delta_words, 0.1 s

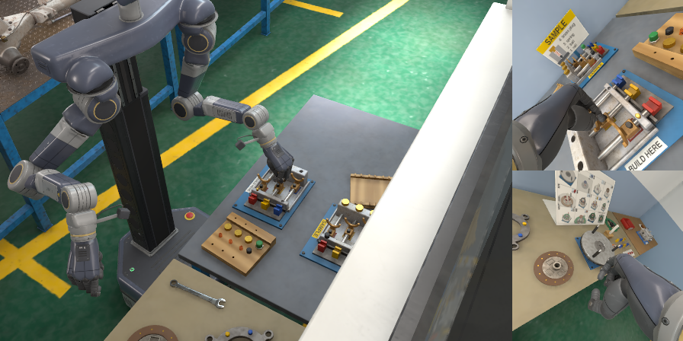R -415 1136 723, 0 100 0, 8 0 -100, 10, tips 18 29 106, 18 65 108, 6 43 74, -10 40 66, -21 39 59. L 54 1294 1229, 2 100 -2, -71 2 70, 0, tips 8 -55 118, 19 -38 119, 6 -47 63, -10 -42 59, -22 -41 53. Base. Camera 1358, -1 71 70, 100 2 0

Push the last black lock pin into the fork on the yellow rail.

R right 0 open 1t500500500i500500500m500500500r500500500l501500500 L right 1 up 7 open 4t504523508i497476506m500503510r500501506l500501504 B500500500
